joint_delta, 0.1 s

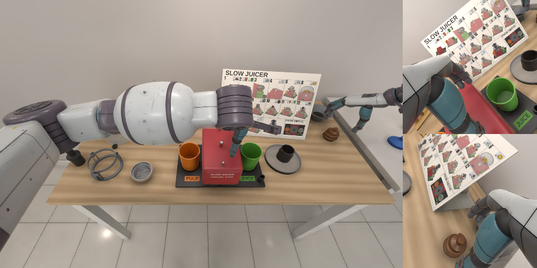R joints 71 63 -41 64 100 -66 -54, 760 -627 106, 0 2 -100, 77 64 1, 95, tips 21 0 153, 34 115 155, 9 116 155. L joints 95 24 -82 121 39 -92 76, 593 -119 183, 0 0 -100, -96 27 0, 96, tips 22 0 153, 34 -116 155, 9 -116 155. Torso joints 465. Base. Head 0 48. Camera 203 0 642, 67 0 -74, 0 -100 0

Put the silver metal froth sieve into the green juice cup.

R501501500501500500501501t500500500i500500500m500500500 L499579509548522543452499t500500500i500499500m500499500 B500500500 E500500
